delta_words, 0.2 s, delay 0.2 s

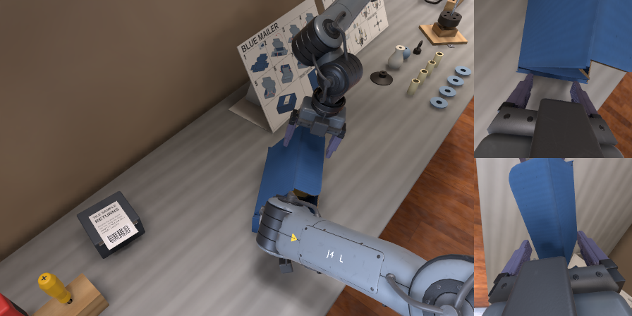R 167 626 588, -15 99 2, -96 -15 24, 94. L 105 739 439, 10 88 46, 98 0 -22, 76. Base. Camera 1625, -1 75 66, 100 1 0

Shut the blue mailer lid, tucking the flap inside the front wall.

R down 4 tipaway 1 ccw 1 tipright 1 L away 1 tipaway 0 B500500500
